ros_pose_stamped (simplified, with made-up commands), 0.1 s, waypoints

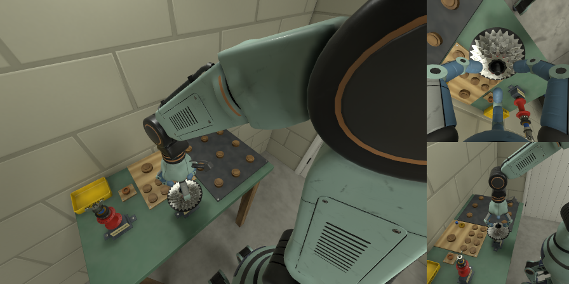R 321 89 163, -2 1 -100, -32 95 1, 54, tips 0 -35 136, 31 17 136, -31 18 136. Base. Camera 39 163 645, 57 -40 -71, -58 -82 0
pose: {position: {x: 0.3209, y: 0.0891, z: 0.1630}, orientation: {x: 0.164, y: -0.986, z: -0.005, w: 0.008}}
gripper: {position: 0.0539}
thumb: {thumb_x: 0.0000, thumb_y: -0.0346, thumb_z: 0.1361}
index: {index_x: 0.0306, index_y: 0.0170, index_z: 0.1364}
middle: {middle_x: -0.0306, middle_y: 0.0176, middle_z: 0.1362}
base: {forward: 0.0000, left: 0.0000, turn_left: 0.000}

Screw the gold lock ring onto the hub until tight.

pose: {position: {x: 0.3210, y: 0.0891, z: 0.1629}, orientation: {x: 0.164, y: -0.986, z: -0.009, w: 0.004}}
gripper: {position: 0.0529}
thumb: {thumb_x: 0.0000, thumb_y: -0.0337, thumb_z: 0.1351}
index: {index_x: 0.0292, index_y: 0.0167, index_z: 0.1344}
middle: {middle_x: -0.0291, middle_y: 0.0167, middle_z: 0.1343}
base: {forward: 0.0003, left: -0.0003, turn_left: 0.000}
